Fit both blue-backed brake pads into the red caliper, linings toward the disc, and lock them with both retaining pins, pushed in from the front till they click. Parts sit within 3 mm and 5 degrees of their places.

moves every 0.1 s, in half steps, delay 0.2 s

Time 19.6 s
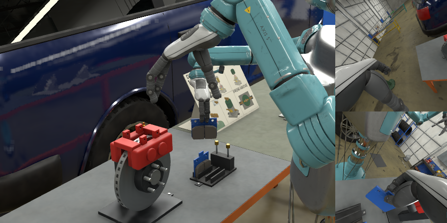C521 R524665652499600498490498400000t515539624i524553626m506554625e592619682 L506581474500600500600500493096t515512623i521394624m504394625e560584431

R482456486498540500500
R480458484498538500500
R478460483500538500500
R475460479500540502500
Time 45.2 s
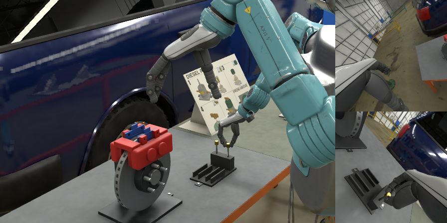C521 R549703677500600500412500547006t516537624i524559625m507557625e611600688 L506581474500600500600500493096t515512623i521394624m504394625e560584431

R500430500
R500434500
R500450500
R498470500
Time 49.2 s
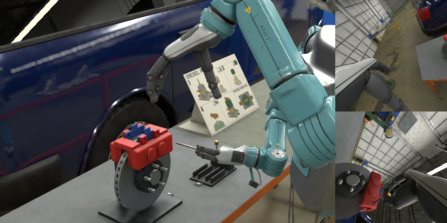C521 R519670595422499563442460429006t515537624i524559625m506557625e590658651 L506580474500600500600500493096t515512623i521394624m504394625e560584431

R449464428
R455470447
R464480467
R477488487
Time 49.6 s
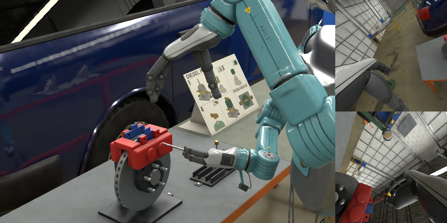C521 R507662577422497562444462427006t515537624i524559625m506557625e579661634 L506581474500600500600500493096t515512623i521394624m504394625e560584431

R487496499
Rt500517494m500491496
hold
hold
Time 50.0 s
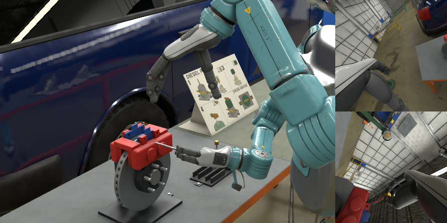C521 R504660575421497562444462427006t515537624i524559625m506557625e577660632 L506581474500600500600500493096t515512623i521394624m504394625e560584431

R500500500
hold
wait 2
R495500505
R490500510
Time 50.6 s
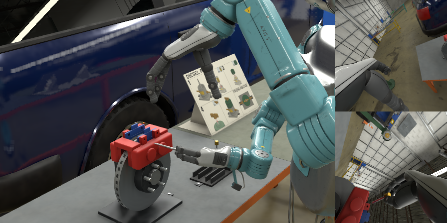C521 R504660575421498561444462427006t515537624i524559625m507557625e577660632 L506581474500600500600500493096t515512623i521394624m504394625e560584431

R482498519
R476498522
R474498522
R478500519
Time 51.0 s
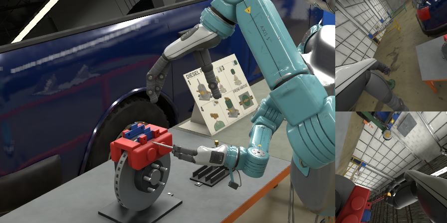C521 R500660579421497561444462427006t515537624i524559625m507557625e576659635 L506581474500600500600500493096t515512623i521394624m504394625e560584431

R483500516
R486500511
R488500509
R490500509
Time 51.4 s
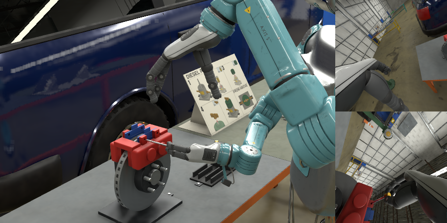C521 R496660582421498561444462427006t515537624i524559625m507557625e575658637 L506581474500600500600500493096t515512623i521394624m504394625e560584431

R492500508
hold
hold
R500500500
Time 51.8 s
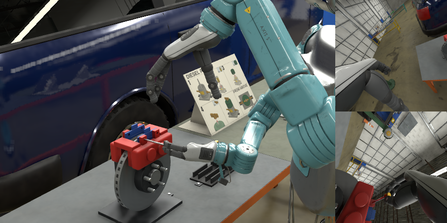C521 R495660584421498561444462427006t515537624i524559625m507557625e575657638 L506581474500600500600500493096t515512623i521394624m504394625e560584431

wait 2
R495500503500500502500t502522490i498488495m499487493
R489500507t502524490i498487495
R482502512500502502500m498486493e489492505
R477502517501502504500
R476502520
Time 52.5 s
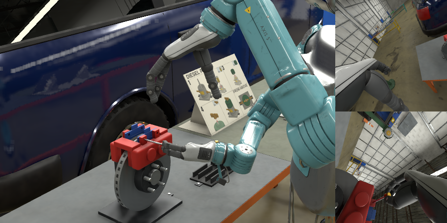C521 R493660584421497561444461427005t515538624i525558625m507557625e575657638 L506581474500600500600500493096t515512623i521394624m504394625e560584431

R477502517m500490495
R479500517t503523490i496485494m501494497
R479500517t503519492m501497499
R479500517t502514495i496487495m501499500
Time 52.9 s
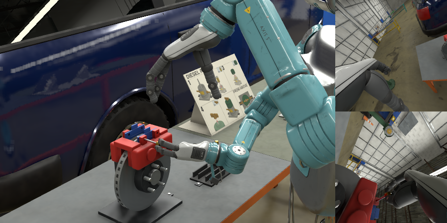C521 R488661589422495562444461427000t514540623i526559625m505550622e572655640 L506581474500600500600500493096t515512623i521394624m504394625e560584431

R477500517t502515494i495486495
R474500520t502518492i495485494m500497498
R472500523t502521491i495483493m500496498
R474498522t503522490i495482493
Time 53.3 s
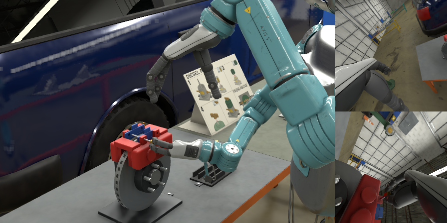C521 R484660592422495562444461427000t515540624i526560625m506551623e571654641 L506581474500600500600500493096t515512623i521394624m504394625e560584431

R465498528
R460500534t503524489i496486495m500494497
R462500531
R479502515
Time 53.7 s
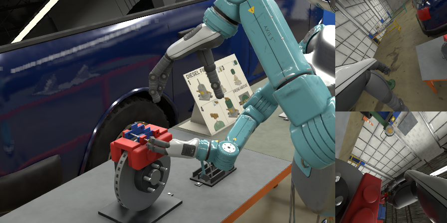C521 R482660594421495561445461426000t514540623i526559625m506549622e571653642 L507580473500600500600500493096t515512623i521394624m504394625e560584431

R484498512m499493497
hold
R486498509
R493498504
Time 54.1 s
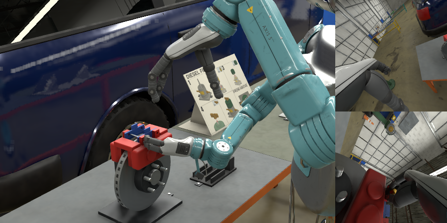C521 R479661597422495562445461427000t514544622i524552623m506550622e570652643 L507580473500600500600500493096t515512623i521394624m504394625e560584431

R498498498
R503498495
R505498493
hold
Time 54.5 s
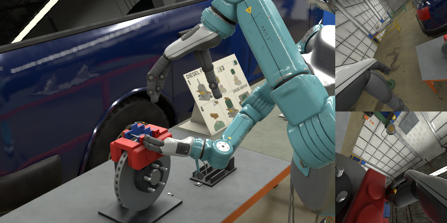C521 R479661597422495562444461427000t514544622i524552623m505549622e570652643 L506580474500600500600500493096t515512623i521394624m504394625e560584431

hold
hold
Rt502510496i499496498m500497498
Rt500501500i500499500m500499500
Rt500499500i500501500m500501500
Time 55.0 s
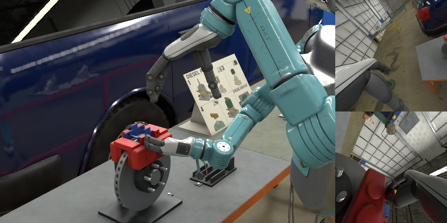C521 R479661597422495563444461427000t514545622i524552623m505549622e570652642 L506580474500600500600500493096t515512623i521394624m504394625e560584431

Rt500499500i500502500m500502500
Rt500499499i500503500m500503500
Rt500498499i500503500m500503500
Rt500489501i501511501m500512502
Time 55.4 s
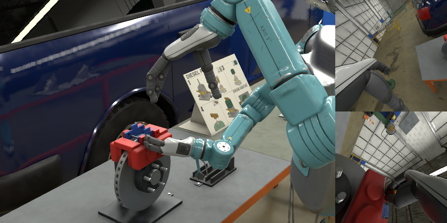C521 R479660596422495562444461427000t515542623i524554623m505550622e570652642 L506581474500600500600500493096t515512623i521394624m504394625e560584431

Rt500482501i500516501m501515502
Rt500485502i499513501m501514502
Ri499506501
Rm501504501
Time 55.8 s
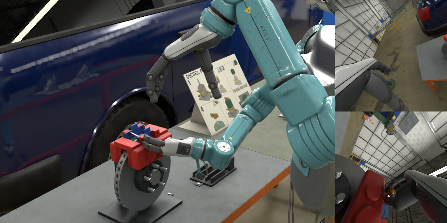C521 R479660596422495562444461427014t515533623i525563624m505560624e570652642 L506581474500600500600500493096t515512623i521394624m504394625e560584431

Rt501499501
R502500500
R505500497
R511502493
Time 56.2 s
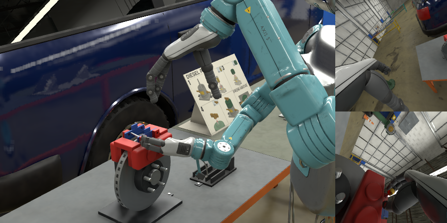C521 R479660596422495562444461427029t514525624i524569625m507569625e570652642 L506581474500600500600500493096t515512623i521394624m504394625e560584431

R518502488t501499500e500500498
R517500486
R512498489
R507500494
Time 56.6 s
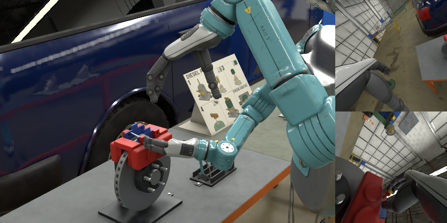C521 R482660593422495562444461427030t515524625i524569625m507569625e570653642 L506580474500600500600500493096t515512623i521394624m504394625e560584431

R503500497t500501500
hold
hold
hold
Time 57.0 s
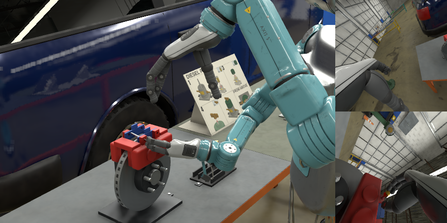C521 R483660593422495562444461427030t515525625i524569625m507569625e571653642 L506581474500600500600500493096t515512623i521394624m504394625e560584431

hold
R502500500t500506500i500495500m500495500
hold
R502500500m500495500
Rt500505500i500495500m500495500
Rt500505500i500495500m500495500
Ri500495500m500495500
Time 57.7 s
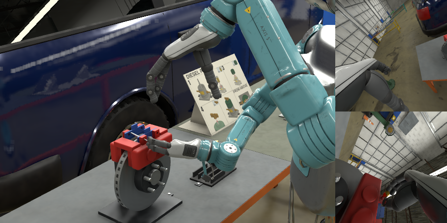C521 R484660592422495562444461427019t516530625i524565625m507564625e571653641 L506581474500600500600500493096t515512623i521394624m504394625e560584431

Rt499505500i500495500m500495500
Rt499505500i500499500m500495500
Rt500500499m500495500
Rm500494500
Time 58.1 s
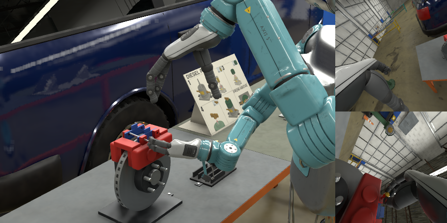C521 R484660592422495562444461427010t515534625i524560626m507558626e571653642 L506581474500600500600500493096t515512623i521394624m504394625e560584431

Rt501503499i499497499m500499499
Rt501514496i499493498m499496497
Rt502524492i498489496m499493495
R500498498497502497500t503529488i497485494m499490494
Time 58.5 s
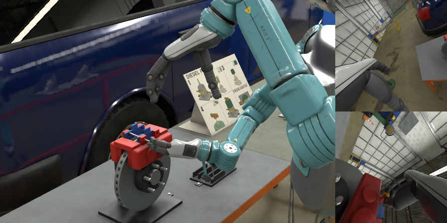C521 R484660592422495562444461427007t515535624i524560626m507553625e571653642 L506581474500600500600500493096t515512623i521394624m504394625e560584431

R500496498496502493500t505525490i496484494
R500494498494502493500t505522490i496482493
R500494500494500493500m499494497
R498496502495500495500
